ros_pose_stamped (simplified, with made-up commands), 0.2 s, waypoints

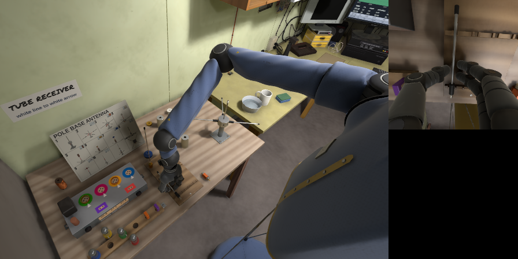R 600 56 850, 1 0 -100, -22 -97 0, 13, tips 0 -18 176, 15 17 178, -15 17 178. Base. Camera 269 427 1837, 35 -57 -74, -81 -58 6
pose: {position: {x: 0.6000, y: 0.0556, z: 0.8501}, orientation: {x: -0.994, y: 0.112, z: -0.003, w: 0.002}}
gripper: {position: 0.0127}
thumb: {thumb_x: 0.0000, thumb_y: -0.0180, thumb_z: 0.1764}
index: {index_x: 0.0152, index_y: 0.0174, index_z: 0.1778}
middle: {middle_x: -0.0152, middle_y: 0.0170, middle_z: 0.1781}
base: {forward: 0.0000, left: 0.0000, turn_left: 0.000}

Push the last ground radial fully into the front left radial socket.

pose: {position: {x: 0.6004, y: 0.0552, z: 0.8500}, orientation: {x: -0.994, y: 0.112, z: -0.004, w: 0.002}}
gripper: {position: 0.0108}
thumb: {thumb_x: 0.0000, thumb_y: -0.0160, thumb_z: 0.1764}
index: {index_x: 0.0152, index_y: 0.0154, index_z: 0.1778}
middle: {middle_x: -0.0152, middle_y: 0.0145, middle_z: 0.1782}
base: {forward: 0.0000, left: -0.0001, turn_left: 0.000}
